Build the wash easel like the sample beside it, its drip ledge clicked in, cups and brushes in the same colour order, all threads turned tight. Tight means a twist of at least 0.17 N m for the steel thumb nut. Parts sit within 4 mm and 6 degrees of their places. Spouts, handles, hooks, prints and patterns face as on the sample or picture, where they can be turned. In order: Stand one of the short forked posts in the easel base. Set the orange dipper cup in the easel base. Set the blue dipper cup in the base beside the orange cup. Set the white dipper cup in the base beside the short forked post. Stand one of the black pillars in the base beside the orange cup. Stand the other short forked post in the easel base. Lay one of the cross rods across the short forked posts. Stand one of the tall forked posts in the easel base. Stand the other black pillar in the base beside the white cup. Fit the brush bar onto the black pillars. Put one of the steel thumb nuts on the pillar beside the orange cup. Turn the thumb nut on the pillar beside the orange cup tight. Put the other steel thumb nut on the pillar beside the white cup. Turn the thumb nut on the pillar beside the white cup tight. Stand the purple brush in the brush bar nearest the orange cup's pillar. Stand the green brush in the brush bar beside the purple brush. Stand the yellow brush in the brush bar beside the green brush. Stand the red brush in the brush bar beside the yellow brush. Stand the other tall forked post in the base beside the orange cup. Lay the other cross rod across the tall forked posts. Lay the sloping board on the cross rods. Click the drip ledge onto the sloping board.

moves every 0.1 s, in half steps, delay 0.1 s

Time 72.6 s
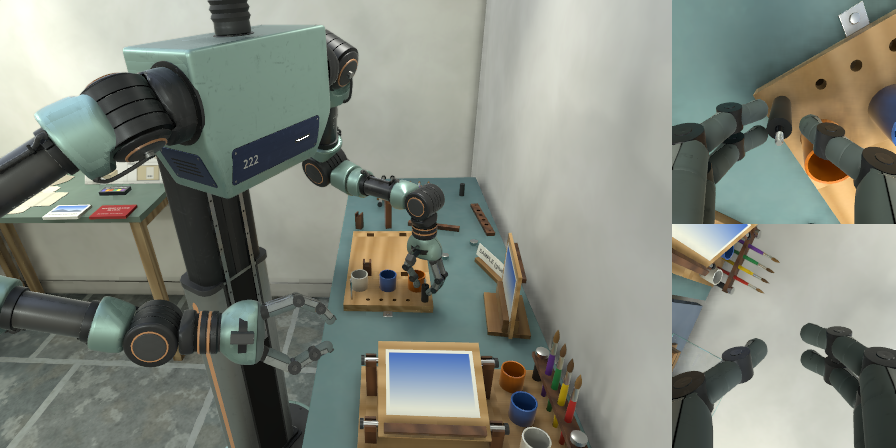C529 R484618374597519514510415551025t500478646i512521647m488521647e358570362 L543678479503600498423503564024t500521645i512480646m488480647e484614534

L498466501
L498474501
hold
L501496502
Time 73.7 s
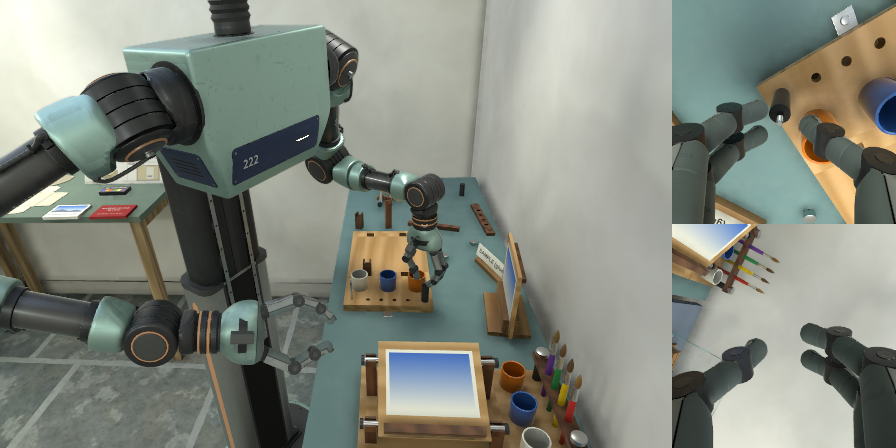C529 R484618374597519514510415551025t500478646i512521647m488521647e358570362 L543672479503600498423503564024t500521645i512480646m488480647e486613537

hold
L519484509500504500500
L543468519501506502500
L574464531501506502500
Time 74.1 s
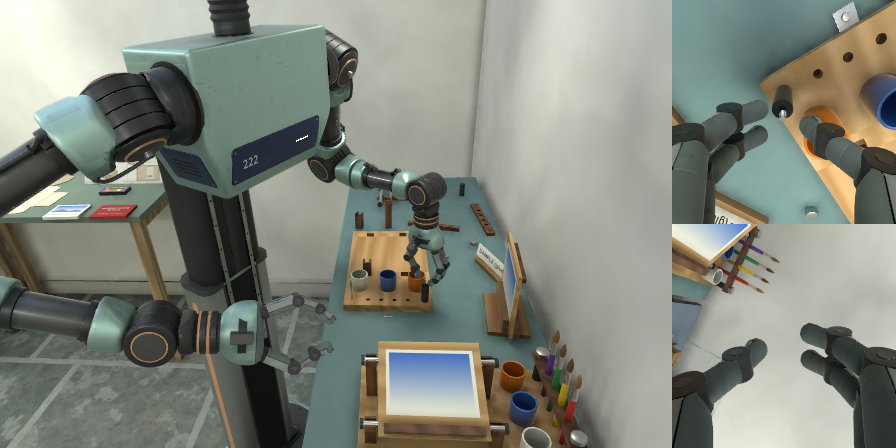C529 R484618374597519514509415551025t500478646i512521647m488521647e358570362 L545670480503600498424503565024t500521645i512480646m488480647e487613538

L590472537502504503500
L590478537
L568482528500502503500
L538488515
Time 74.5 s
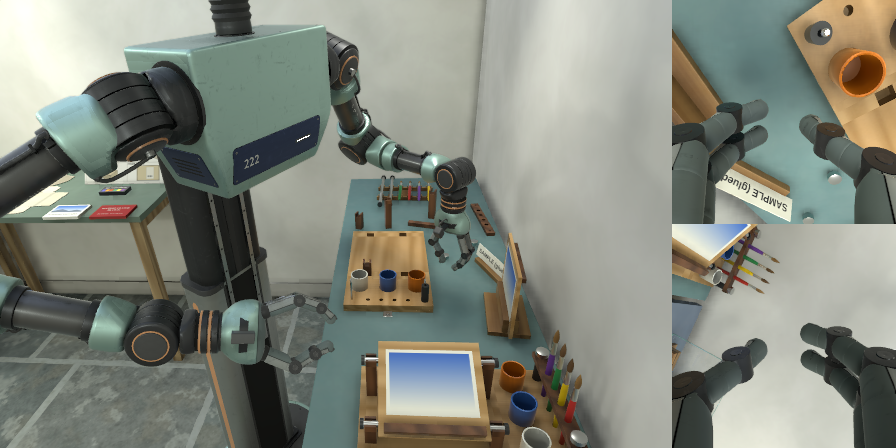C529 R485618374597519514510415551025t500478646i512521647m488521647e358570362 L562665487501600500426501567024t500521645i512480646m488480647e509605547

L512494506500500500500
hold
hold
hold
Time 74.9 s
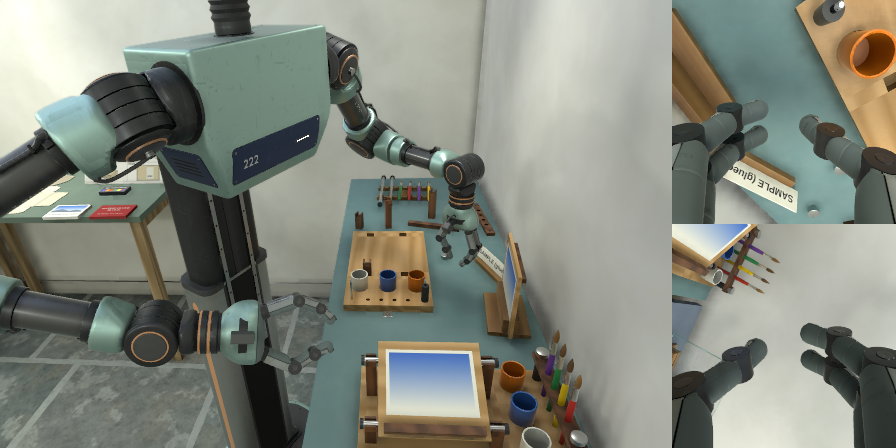C529 R484618374597519514510415551025t500478646i512521647m488521647e358570362 L565664488500600500426500567024t500521645i512480646m488480647e514601549

hold
B498501501
B491504504
B482508508
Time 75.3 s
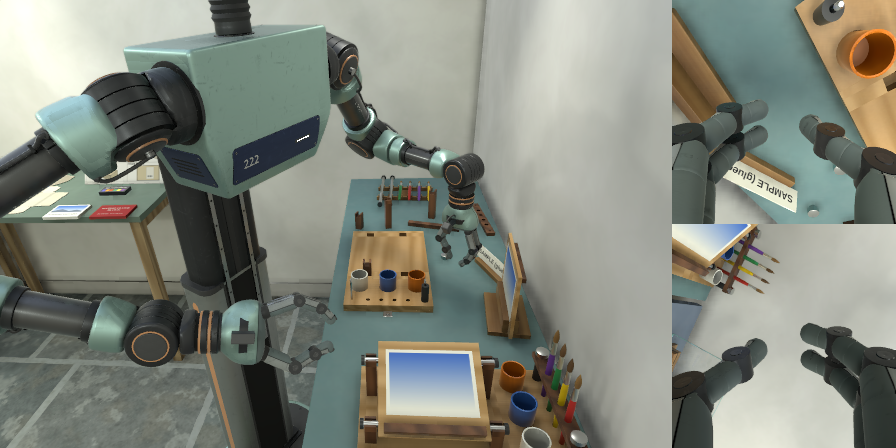C529 R485618374597519514510415551025t500478646i512521647m488521647e358570363 L565664488500600500426500567024t500521645i512480646m488480647e514601549

B471512512
B461515515
B453518519
B447521522
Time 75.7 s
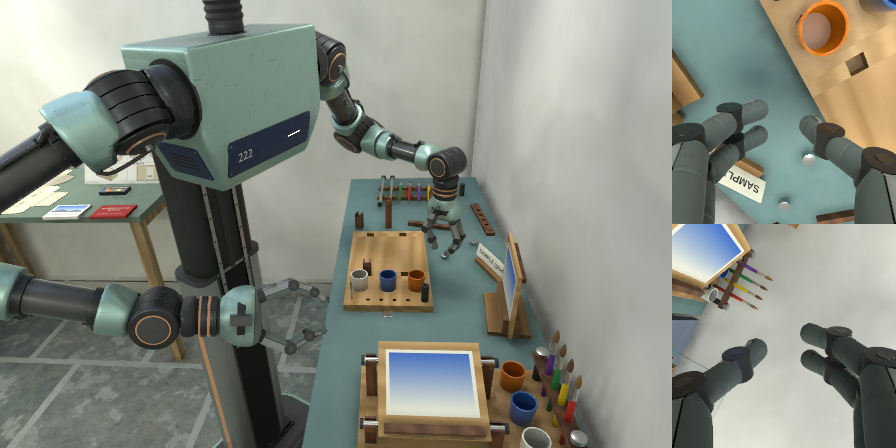C529 R481619387597519518508415551025t500478646i512521647m488521647e354570370 L557664504500600500423500564024t500521645i512480646m488480647e505601561

B440523525
B437524526
B434525527
B433526527
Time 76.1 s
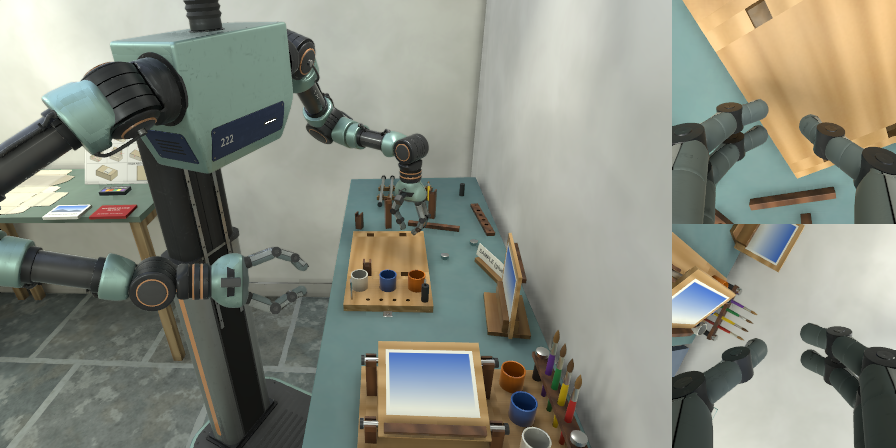C529 R471618412595519524504415552025t500478646i512521647m488521647e347570385 L539664534500600500419500558024t500521645i512480646m488480647e484601586

B433526528
B435525527
B438524526
B443522523
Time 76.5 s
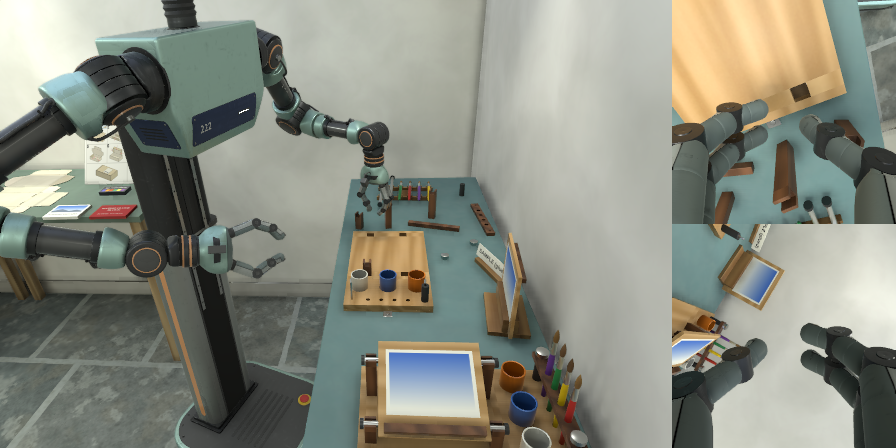C529 R460618436593519531500415552025t500478646i512521647m488521647e338570402 L519664563500600499415500553024t500521645i512480646m488480647e458601613

B450519521
B458516518
B467513514
B476510510
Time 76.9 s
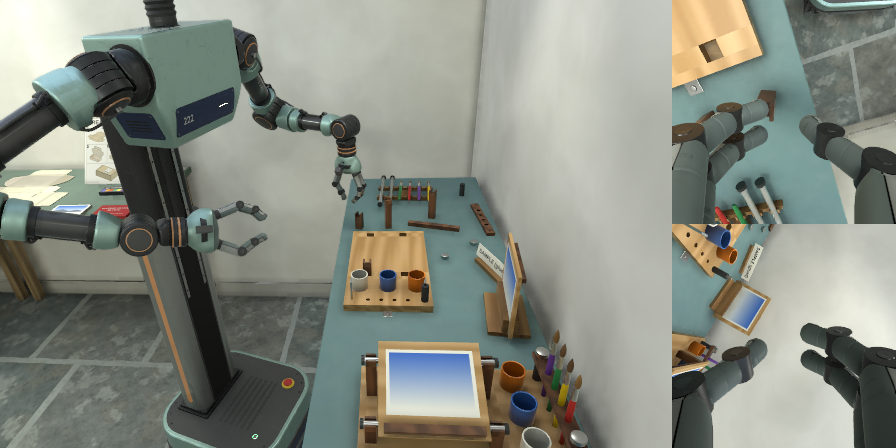C529 R448618459591519537497415552025t500478646i512521647m488521647e329570415 L498664589501600499412501547024t500521645i512480646m488480647e437601633

B486506506
hold
hold
hold
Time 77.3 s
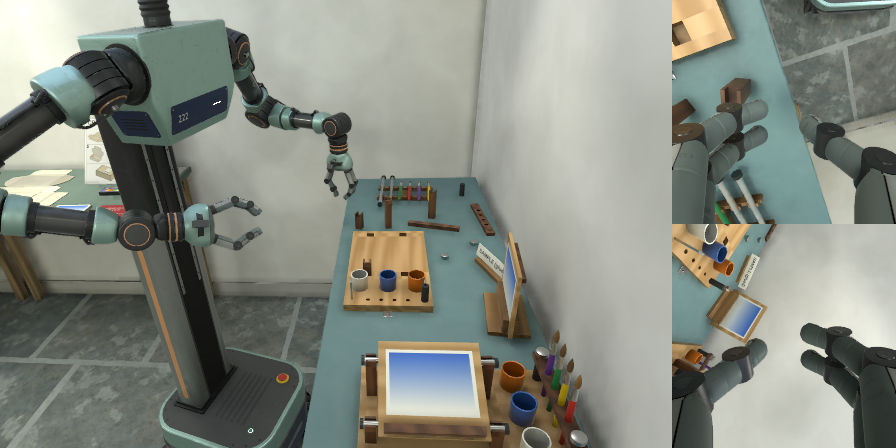C529 R445618464590519538496415552025t500478646i512521647m488521647e326570419 L494664594501600499411501546024t500521645i512480646m488480647e429601640

hold
hold
hold
hold
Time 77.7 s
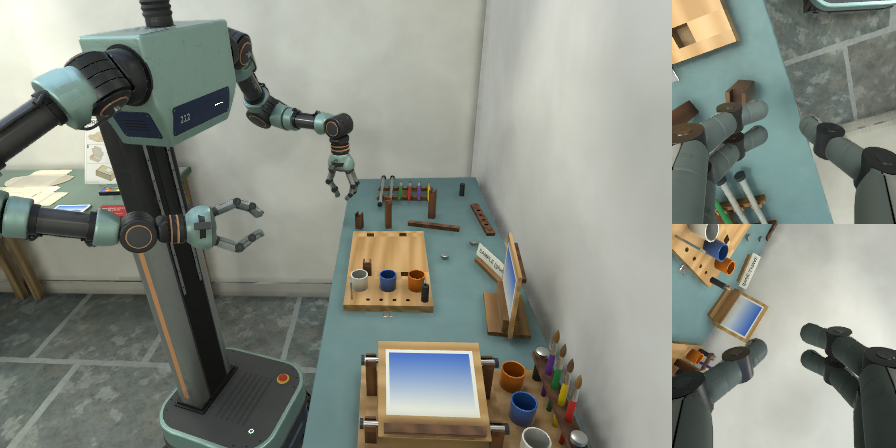C529 R446618463590519538496415552025t500478646i512521647m488521647e326570419 L495664593500600500411500546024t500521645i512480646m488480647e429601639

hold
hold
L519502493t500503500i500498500m500498500
L539508485t500505500i500496500m500496500
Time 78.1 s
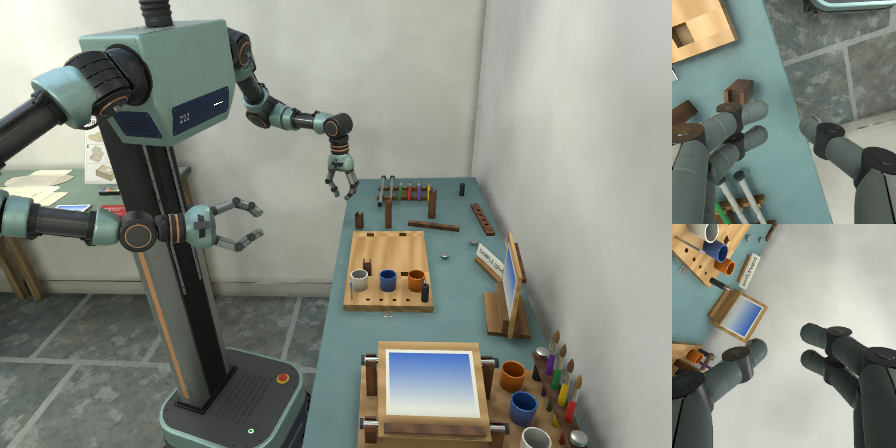C529 R446618463590519538496415552025t500478646i512521647m488521647e326570419 L495664594500600500411500546024t500521645i512480646m488480647e429601639

L556518479i500496500
L559528476
L542534482
L520536490502500499500
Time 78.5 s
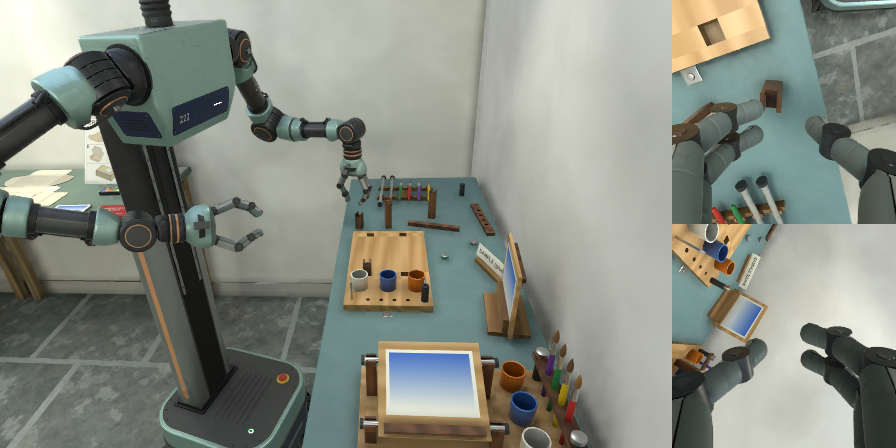C529 R446618463590519538496415552025t500478646i512521647m488521647e326570419 L506669589500600499411500546033t500526645i512476646m488476647e434610627

L504524499502500499500
L499508503
hold
hold
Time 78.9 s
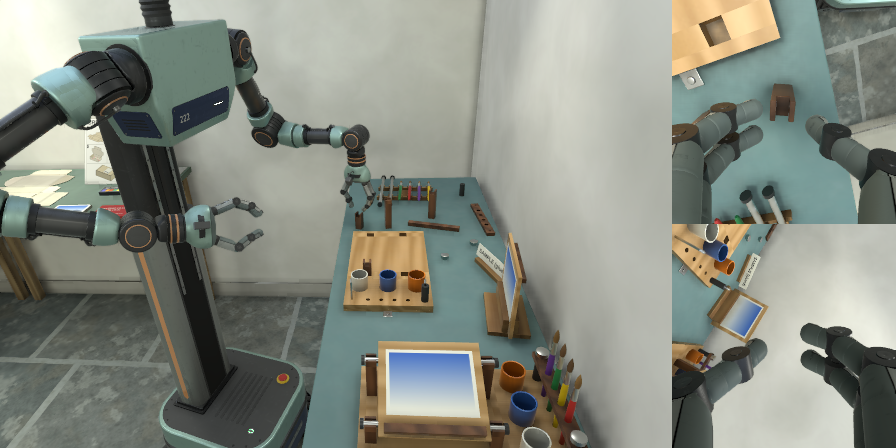C529 R446618463590519538496415552025t500478646i512521647m488521647e326570419 L507673588500600500411500546033t500526645i512476646m488476647e435613621

hold
hold
L497498499
hold
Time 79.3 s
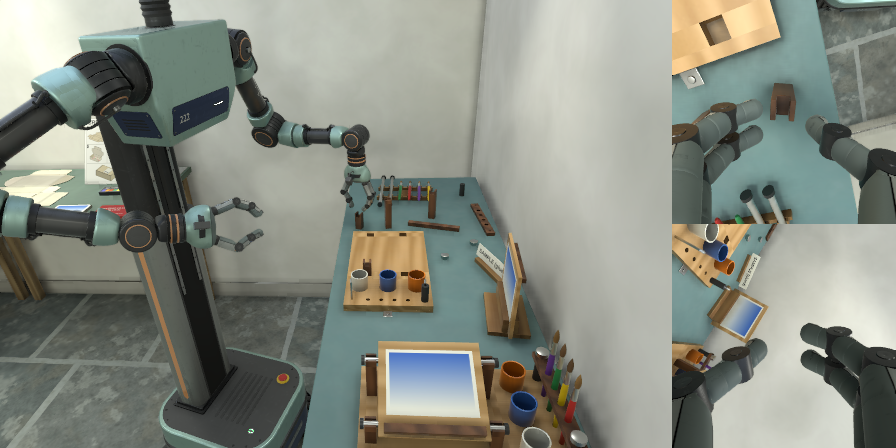C529 R446618463590519538496415552025t500478646i512521647m488521647e326570419 L507673589500600500411500546033t500526645i512476646m488476647e435613621

hold
hold
L500520500
L502540499500502500500
L500552500
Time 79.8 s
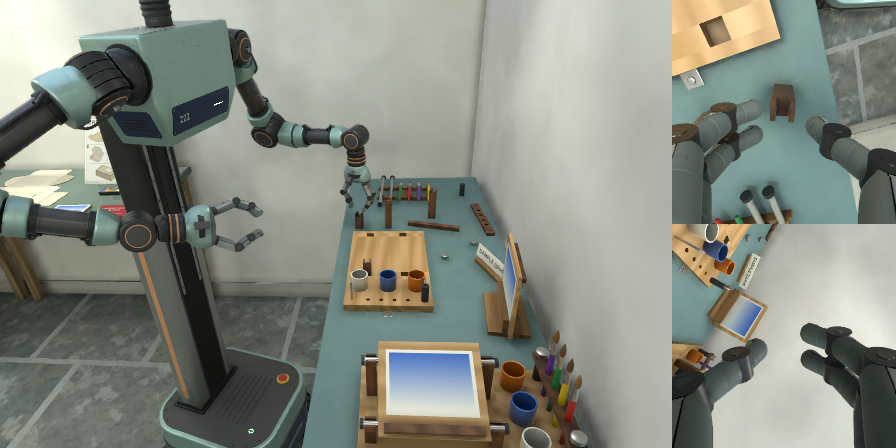C529 R446618463590519538496415552025t500478646i512521647m488521647e326570419 L507674588500600500411500546033t500526645i512476646m488476647e435613621

L500546500
L499530503
hold
hold
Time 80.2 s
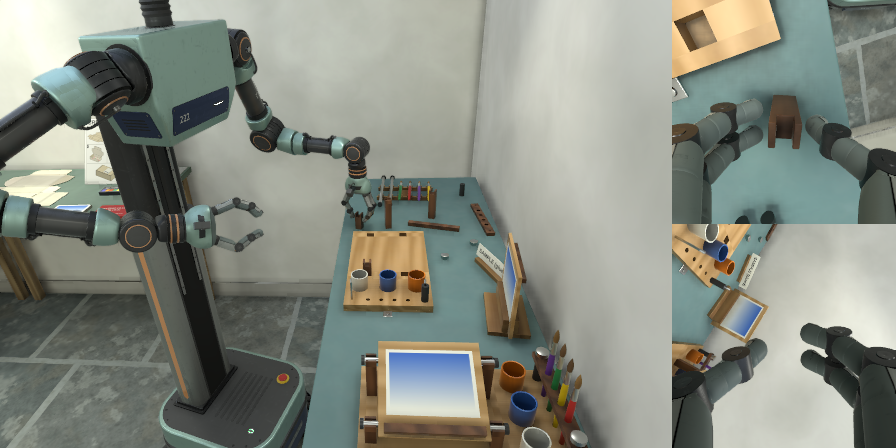C529 R446618463590519538496415552025t500478646i512521647m488521647e326570419 L507684588500600500411499546033t500526645i512476646m488476647e434615616

hold
Lt500495500i500505500m500506500
L498500501
Lt500495500m500506500
Lt500495500i500505500m500506500
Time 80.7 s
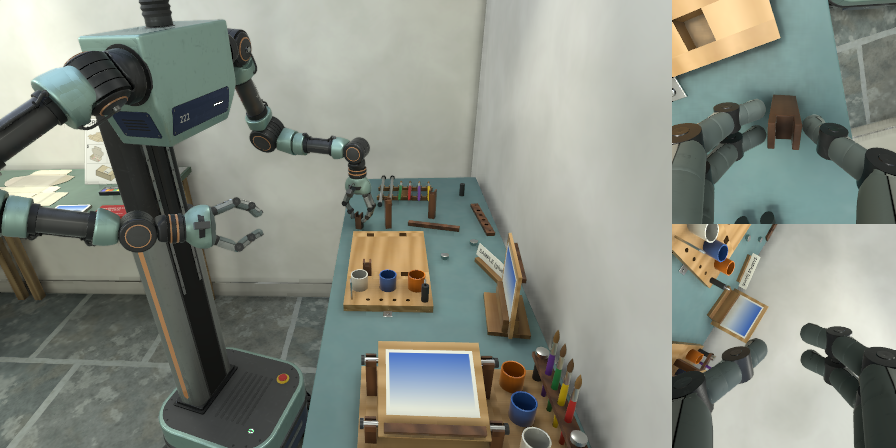C529 R446618463590519538496415552025t500478646i512521647m488521647e326570419 L507684588500600500411500546026t500522645i512479646m488480647e434615616

Lt500495500i500505500m500506500
Lt500501500i500505500m500501499
Lt500495498i500503499m500505498
Lt500484493i500510496m500513495
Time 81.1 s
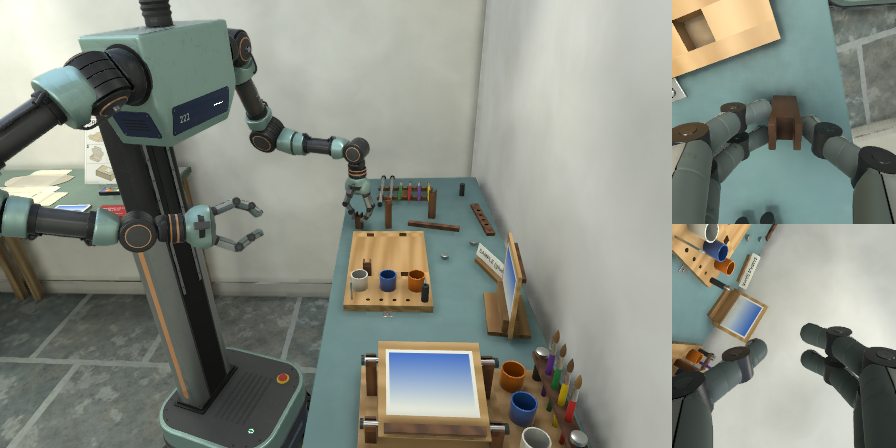C529 R446618463590519538496415552025t500478646i512521647m488521647e326570419 L507684588500600500411500547020t500520646i512482647m488483648e434615616

Lt500474488i500517493m500519492
Lt500473486i500519491m500521490
Lt500474487i500520491m500522491
Lt500480491i500516494m500518493
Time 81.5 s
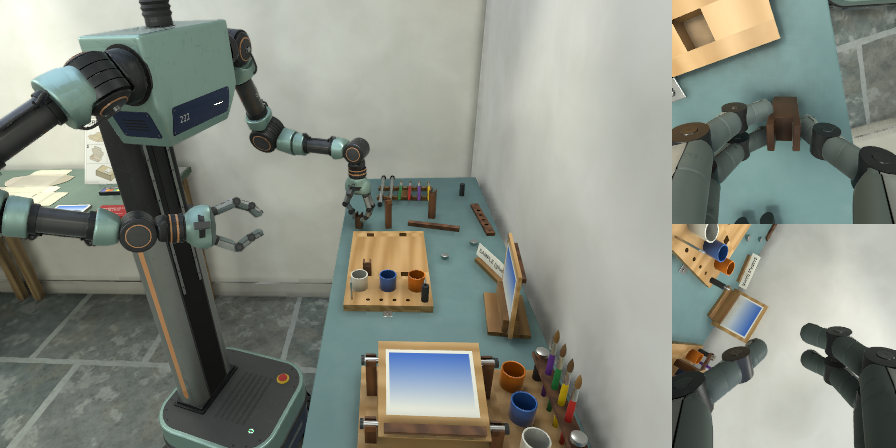C529 R446618463590519538496415552025t500478646i512521647m488521647e326570419 L507684588500600500411500546017t500517645i512483646m488484646e434615616

Lt500482493i500514495m500516494
hold
hold
L504478488500492500500
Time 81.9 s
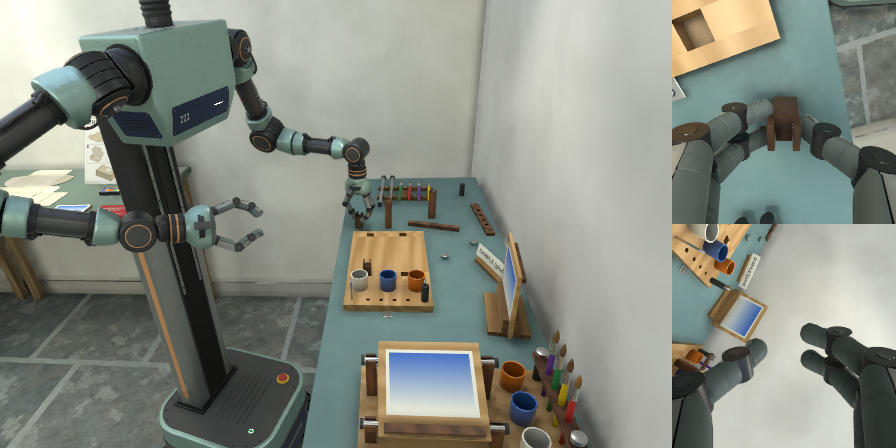C529 R446618463590519538496415552025t500478646i512521647m488521647e326570419 L507684588500600500411500546017t500518645i512483646m488484647e434615616

L509460473497484499500
L518452446497478497500
L524458427497476499500
L529466412497472499500
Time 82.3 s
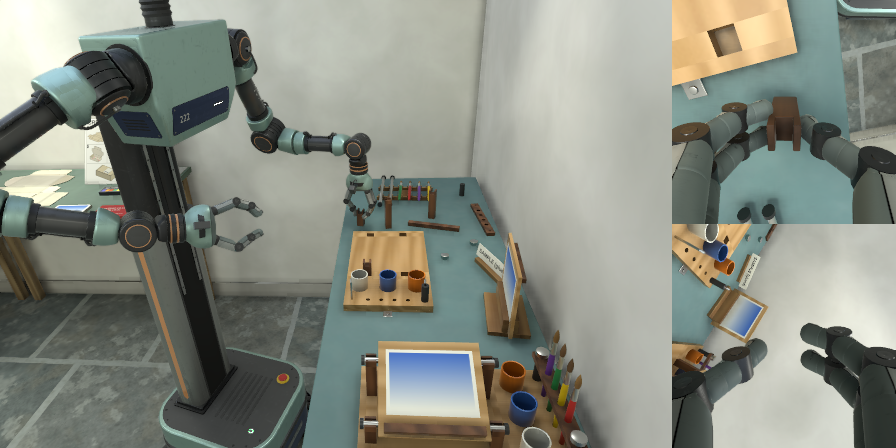C529 R446618463590519538496415552025t500478646i512521647m488521647e326570419 L509679585500600499408501540017t500518645i512483646m488484647e435616614

L526480420497470499500
L518504444497476499500
L507522474499484498500
L500520496
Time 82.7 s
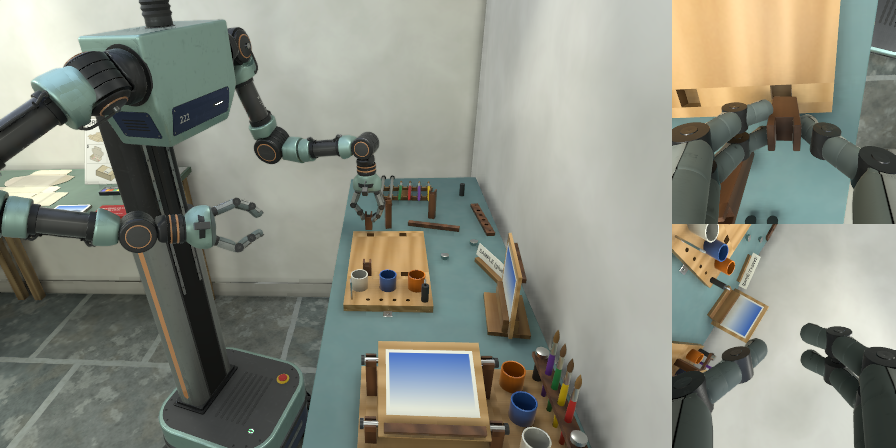C529 R446618462590519538496415552025t500478646i512521647m488521647e326570419 L514673568502600498402502521017t500518645i512483646m488484647e440620598

hold
hold
hold
L500502500
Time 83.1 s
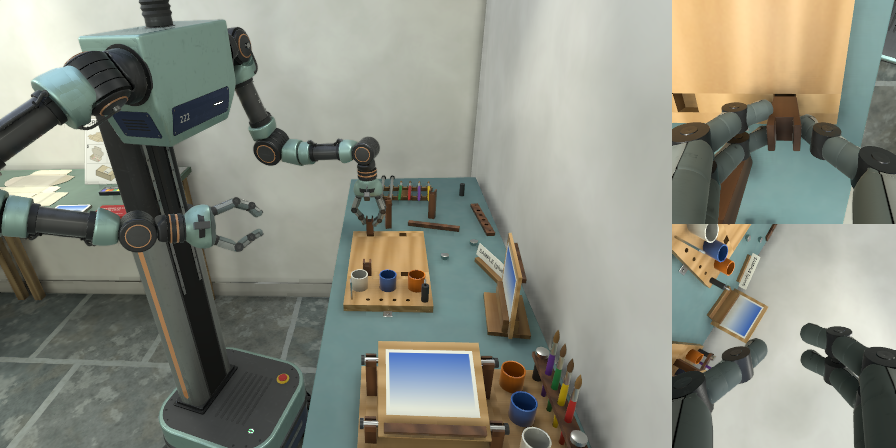C529 R446618463590519538496415552025t500478646i512521647m488521647e326570419 L515677566502600498401503517017t500518645i512483646m488484647e440620596

L501506502
L499508503498502501500
L499508503
L499508503500500500500
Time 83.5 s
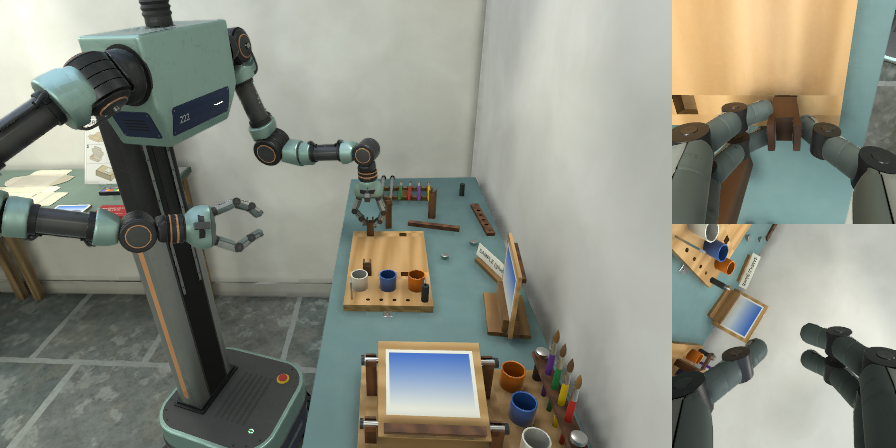C529 R446618463590519538496415552025t500478646i512521647m488521647e326570419 L515678566502600498401503517017t500518645i512483646m488484647e440620596

L498508501
hold
L498504501t500479490i500516493m500517493
Lt500477489i500518492m500519492
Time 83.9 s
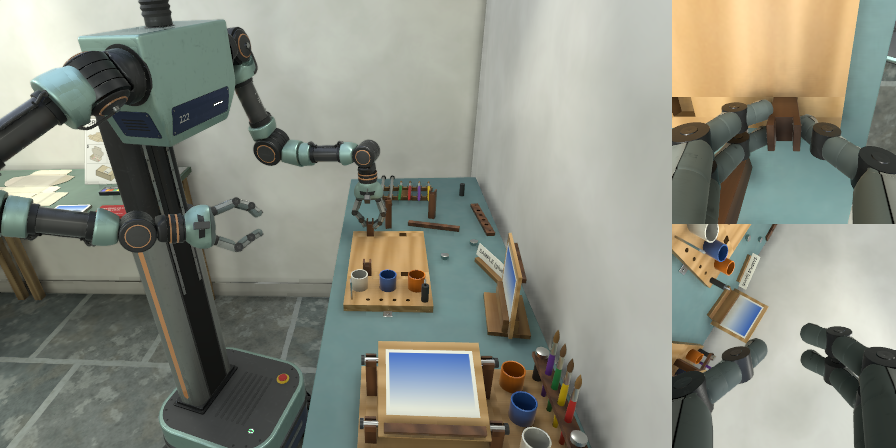C529 R446618463590519538496415552025t500478646i512521647m488521647e326570419 L515679566502600498402503517017t500518645i512483646m488484646e440620596

Lt500474487i500520491m500521491
L499504503t500471485i500523489m500524489
L499514503t500469483i500525488m500526488
L499524503
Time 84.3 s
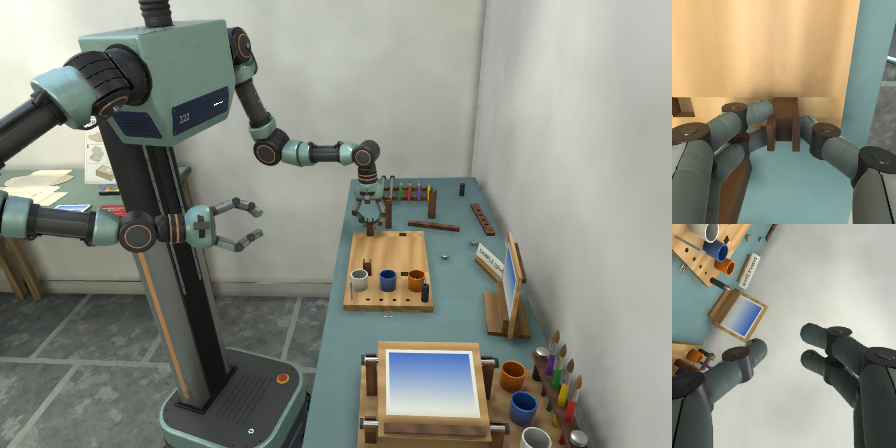C529 R446618463590519538496415552025t500478646i512521647m488521647e326570419 L515679566502600498402503517017t500517645i512484646m488484646e440620596

L496532501
L497538503t500469483
L499534503
hold
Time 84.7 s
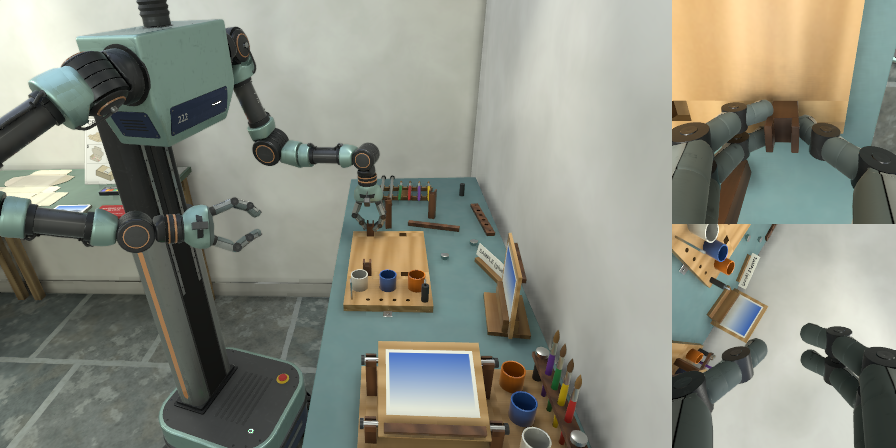C529 R445618462590519538496415552025t500478646i512521647m488521647e326570419 L515682566503600498402503517016t500517644i512484646m488484646e440620595

hold
L499510503
L501502502
L501500502
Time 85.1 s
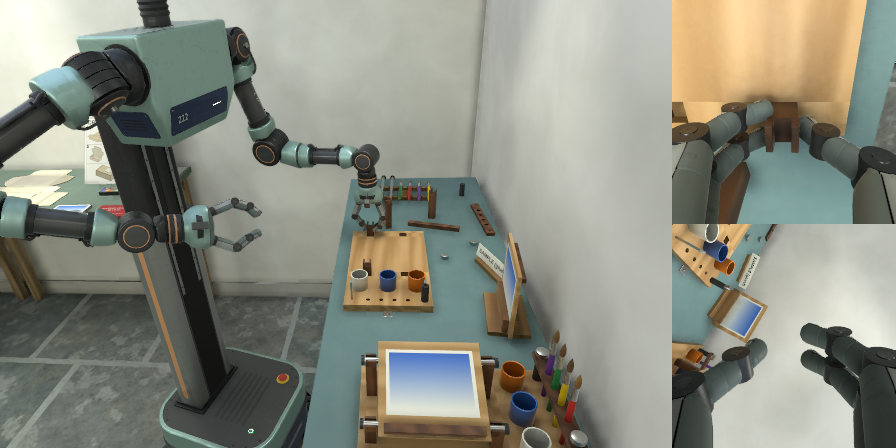C529 R445618463590519538496415552025t500478646i512521647m488521647e326570419 L515683566503600498402503517016t500517644i512484646m488484646e440620595

hold
hold
hold
L498502501
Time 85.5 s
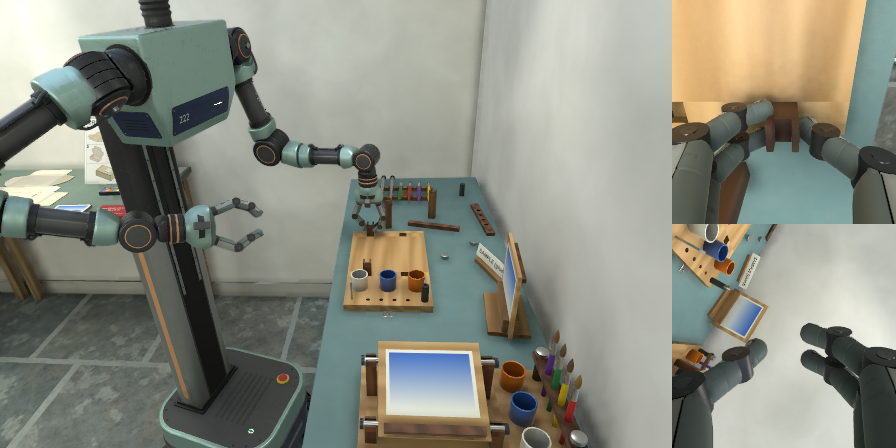C529 R446618463590519538496415552025t500478646i512521647m488521647e326570419 L515682566502600498402502517016t500517644i512484646m488484646e440620595

L496502501
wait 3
Lt500483493i500513495m500514495
Lt500501500i500501500m500501500
Lt500502500i500499500m500499500
L496502501t500502500i500498500m500498500
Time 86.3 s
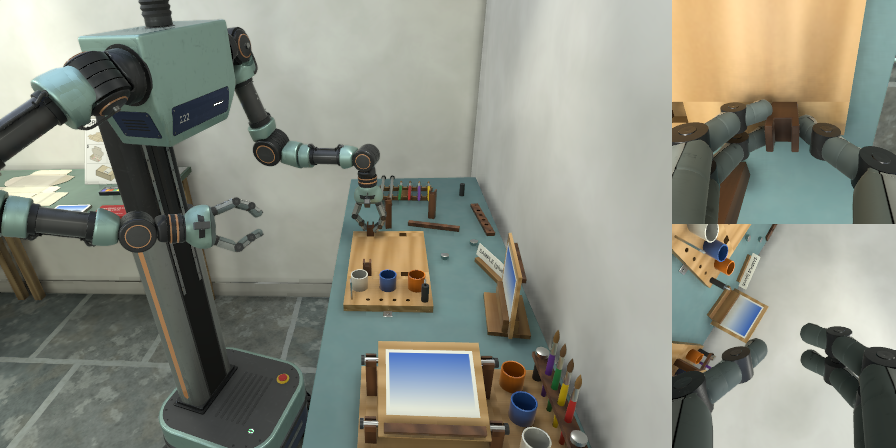C529 R446618463590519538496415552025t500478646i512521647m488521647e326570419 L515682566502600498402503517018t500518644i512482646m488483647e439620595

Lt500503500i500497500m500497500
Lt500503500i500497500m500497500
Lt500502500i500497500m500497500
Lm500497500
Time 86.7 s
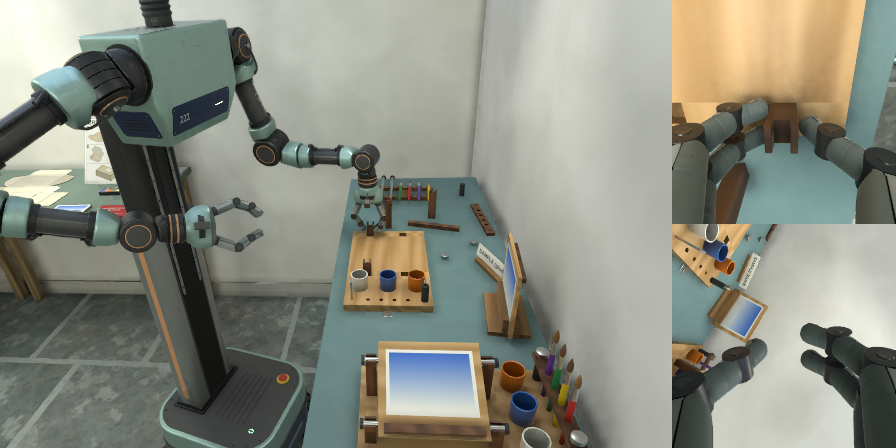C529 R446618463590519538496415552025t500478646i512521647m488521647e326570419 L515683566502600498402502517024t500521645i512480646m488480647e439620595

Lt500501501
Lt500502501i500499500
L499488503m500499500
L499468503
L497454503t500501500
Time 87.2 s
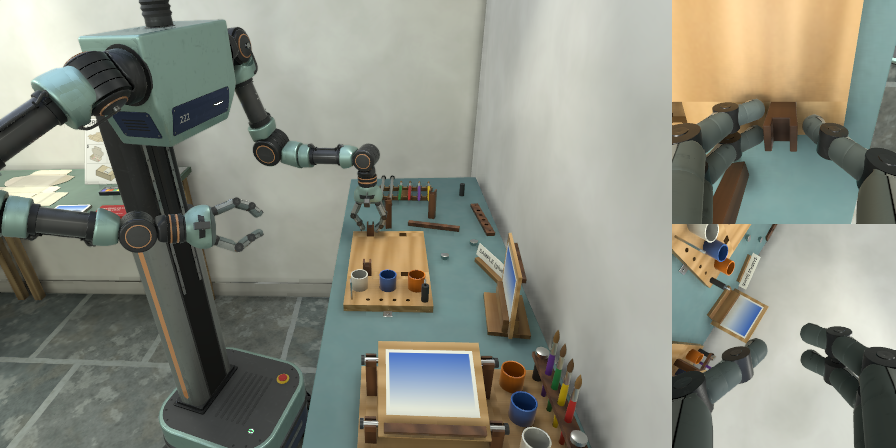C529 R446618463590519538496415552025t500478646i512521647m488521647e326570419 L515681566502600498402502517030t500524645i512477646m488477647e439620595

L497452503
L497462503
hold
hold
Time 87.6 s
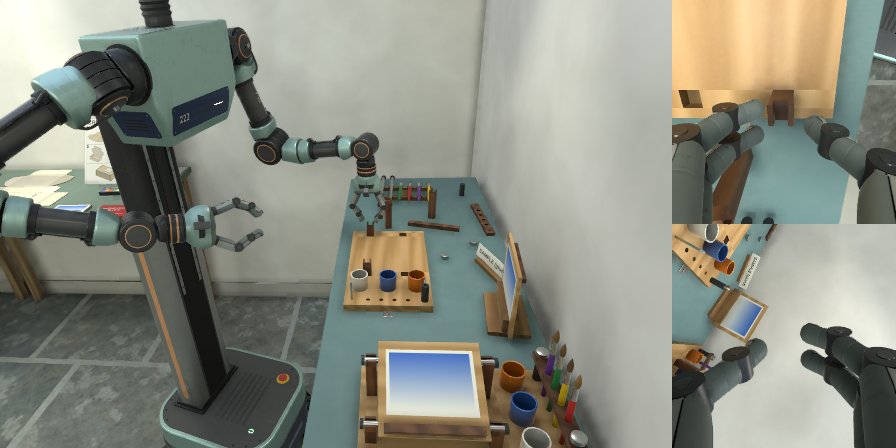C529 R446618463590519538496415552025t500478646i512521647m488521647e326570419 L515674567502600498402503517030t500524645i512477646m488477647e440620597

hold
hold
L502474516500504500500t500495500i500505500m500505500
L505450537499506498500
L511438564500506496500t500497499i500502499m500503499
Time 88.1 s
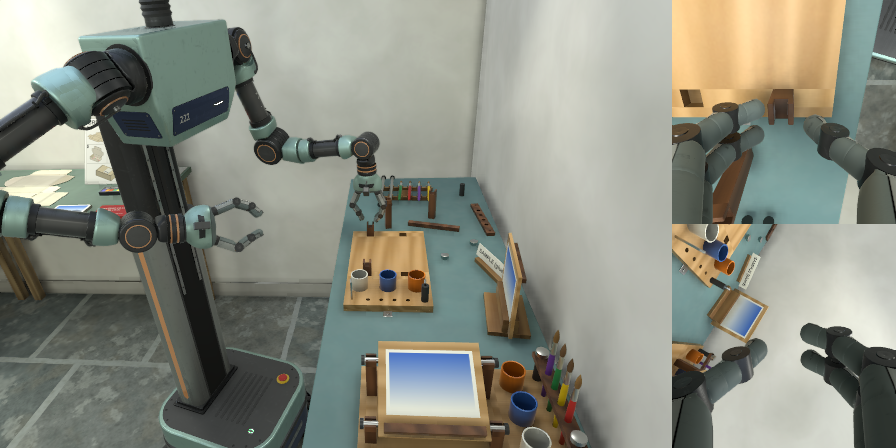C529 R446618463590519538496415552025t500478646i512521647m488521647e326570419 L515672567502600498402502518029t500523645i512478646m488478647e440619598

L513442587500506496500t500487495i500510497m500511496
L516458601500506496500t500495499i500504499m500505499
L519474608499506496500t500490497i500508498m500509498
L518488611499504496500t500506503i500496502m500496502
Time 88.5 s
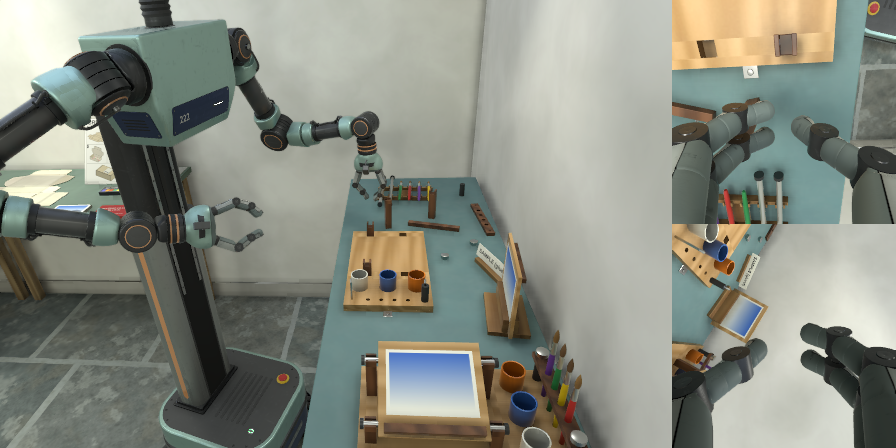C529 R446618463590519538496415552025t500478646i512521647m488521647e326570419 L518661583505600498403505522010t500513643i512486645m488486645e443613617

L518496611
L518498611500500496500m500494502
L520498610500498496500
L520498610500498496500
